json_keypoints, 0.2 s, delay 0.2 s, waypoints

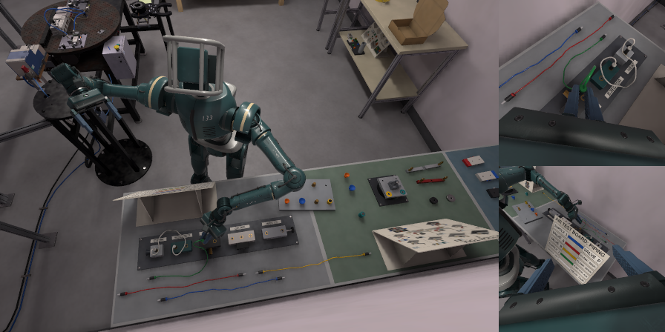R 330 -262 1361, 35 74 -58, 93 -19 32, 110. L 534 202 1004, 59 -26 -76, -45 -89 -5, 12. Base. Camera 690 444 2099, -46 -15 -88, -36 93 3
{"right": {"points": [288.4, -350.3, 1430.3, 270.1, -249.3, 1340.3, 390.7, -273.9, 1382.1]}, "left": {"points": [463.3, 233.4, 1095.6, 527.1, 188.1, 1003.2, 541.6, 216.7, 1004.8]}, "base": [0.0, 0.0, 0.000]}

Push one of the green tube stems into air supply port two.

{"right": {"points": [288.5, -350.2, 1430.2, 270.3, -249.2, 1340.2, 390.8, -273.8, 1382.1]}, "left": {"points": [458.6, 220.1, 1063.2, 531.5, 176.5, 977.9, 540.0, 194.9, 978.1]}, "base": [-0.3, 0.4, 0.000]}
